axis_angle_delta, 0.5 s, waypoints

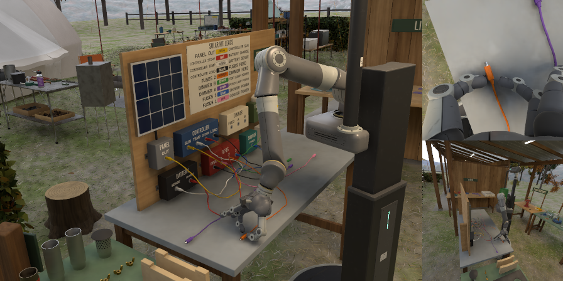R 85 545 11, 12 41 -90, 99 -6 11, 23, tips 0 -24 158, 30 122 159, 0 22 160, -30 125 157. Base. Camera -923 1364 851, 78 -53 -33, -57 -82 -4

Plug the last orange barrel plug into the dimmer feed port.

position: -0.1 0.0 -0.4; rotation: -0.49 0.62 -0.62 0.1; gripper: 1.6; thumb: 0.0 0.4 0.0; index: 0.0 0.2 -0.2; middle: 0.0 -0.4 0.0; ring: 0.0 0.0 0.0
base: 0.0 0.0 0.0
